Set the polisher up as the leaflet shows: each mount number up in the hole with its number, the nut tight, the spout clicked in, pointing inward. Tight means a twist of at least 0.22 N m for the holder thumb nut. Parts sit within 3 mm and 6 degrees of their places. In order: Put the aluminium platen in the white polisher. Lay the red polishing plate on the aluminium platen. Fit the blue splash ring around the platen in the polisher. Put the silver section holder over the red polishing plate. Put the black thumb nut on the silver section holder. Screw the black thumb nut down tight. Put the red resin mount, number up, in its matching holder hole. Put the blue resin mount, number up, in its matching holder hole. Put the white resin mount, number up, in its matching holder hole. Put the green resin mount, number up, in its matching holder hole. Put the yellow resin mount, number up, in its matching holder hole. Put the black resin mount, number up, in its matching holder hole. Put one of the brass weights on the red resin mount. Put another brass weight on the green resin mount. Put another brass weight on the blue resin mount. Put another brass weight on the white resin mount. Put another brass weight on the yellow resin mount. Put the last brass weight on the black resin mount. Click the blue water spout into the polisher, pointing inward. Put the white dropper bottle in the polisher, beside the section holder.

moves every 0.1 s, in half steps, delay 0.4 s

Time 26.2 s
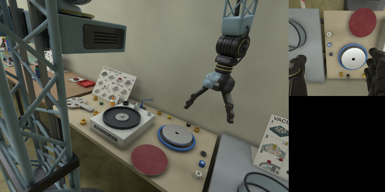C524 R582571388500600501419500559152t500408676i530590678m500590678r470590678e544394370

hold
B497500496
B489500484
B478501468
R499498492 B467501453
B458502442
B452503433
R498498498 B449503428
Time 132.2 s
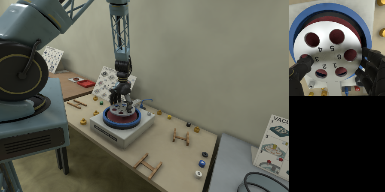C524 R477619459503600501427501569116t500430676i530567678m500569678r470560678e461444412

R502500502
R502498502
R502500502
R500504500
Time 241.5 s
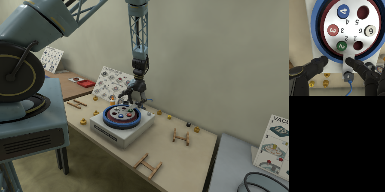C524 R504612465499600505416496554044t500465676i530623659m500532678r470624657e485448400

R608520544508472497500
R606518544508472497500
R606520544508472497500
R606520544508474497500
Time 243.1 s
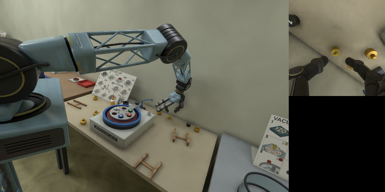C524 R573636496493598520401496484044t500465676i530625657m500533678r470624657e525510397

hold
R499522508
R498544514
R498562518
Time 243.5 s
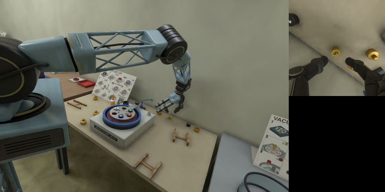C524 R573636496493597521401497484044t500465676i530625657m500533678r470624657e526510397

R498556516t500501500m500498500
R497544510t500505500m500494500
R499530506t500508500m500491500
R500516504t500505500m500495500
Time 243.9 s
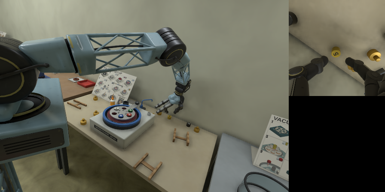C524 R573640497493597521401497484044t500465676i530625657m500533678r470624657e525514398

Rt500505500m500495500
Rt500505500m500496500
Rt500507498i500497502m500488496r500498501
Rt500515495i500493506m500475490r500495504
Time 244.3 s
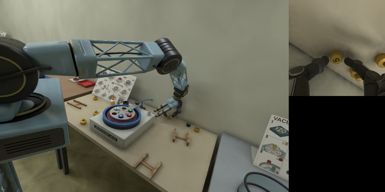C524 R573650500493598521401497484033t500470676i530625657m500526678r470624657e524523402

Rt500519492i500493506m500468485r500493506
R500500500t500518493i500492506m500472488r500492506
R500490498i500492506m500473489r500492506
R501470494t500517494i500492506r500492506
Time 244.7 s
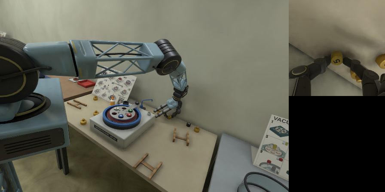C524 R573650500493597521401497484028t500473676i530624657m500524678r470624658e524523402

R501452490500504500500i500492505r500492505
R502446486500510500500i500492505r500492505
R498446484500518500500i500492505r500492505
R492438481500528500500i500492505r500492505
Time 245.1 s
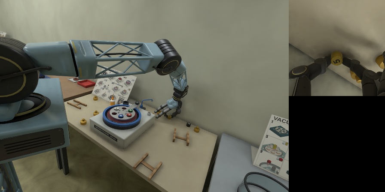C524 R573649500493597521401497484025t500474675i530614666m500523677r470614665e525521401

R482432478500534500500i500492504r500492505
R471434475500538500500
R461442472500540500500
R453448471500540502500i500496501m500474489r500499500
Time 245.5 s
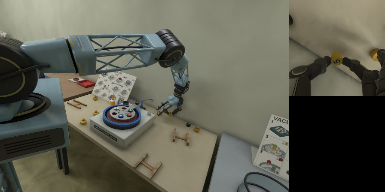C524 R573641498495597522401497490025t500474675i530605671m500523677r470606671e525512399

R445454470500540502500
R437462469498540502500
R431468468498540500500m500473489r500498501
R425470468500540500500
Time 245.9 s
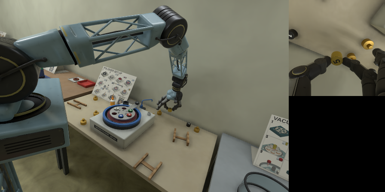C524 R567627492502597523402497520025t500474675i530597675m500523677r470598675e518487396

R421474467500540500500
R417476465498540502500e412428535
R417478467498540502500
R417478467498540500500
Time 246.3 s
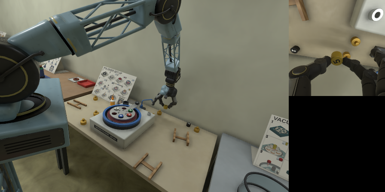C524 R554619486508597522411497546025t500474675i530594676m500523677r470597675e506469399

R417480467498540500500
R415478467498538500500
R415478469500540500500
R415480467500540500500
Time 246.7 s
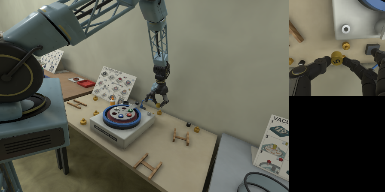C524 R537615479513597519428496569025t500474675i530594676m500523677r470596676e488455405

R415480467498540500500
R417480469498540500500
R417478469498540500500
R415480467498540502500
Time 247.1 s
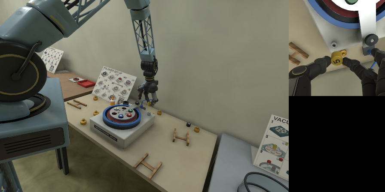C524 R521611472518597515450496587025t500474675i530594676m500523677r470596676e468446410

R415480467498540502500
R417480467498540500500
R417480469498540500500
R417484469498540500500
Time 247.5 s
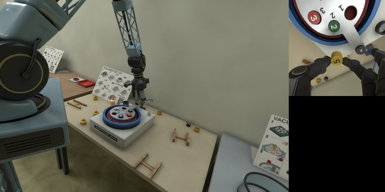C524 R504607465521597510476496597025t500474675i530594676m500523677r470596676e448440413

R423488469498540500500
R429492470500538500500e416496499
R435498471500540500500
R441506471500540500500
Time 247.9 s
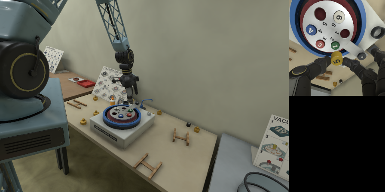C524 R489603459522597504501496600025t500474675i530594676m500523677r470596676e434436413

R452518475498540502500
R464530478498538502500
R480536484498532500500
R491534487500524500500
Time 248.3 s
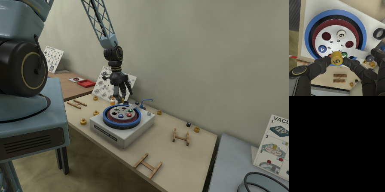C524 R473602452522597497532495595025t500474675i530594676m500523677r470596676e414435412

R499524494500514500500
R502512496
hold
hold
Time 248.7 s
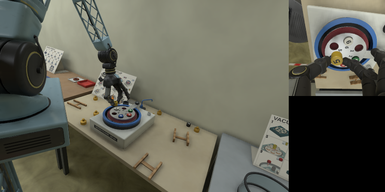C524 R467608448521597491554496584025t500474675i530594676m500523677r470596676e409440417

hold
R500518498500500502500
R501538494
R503546494500500502500
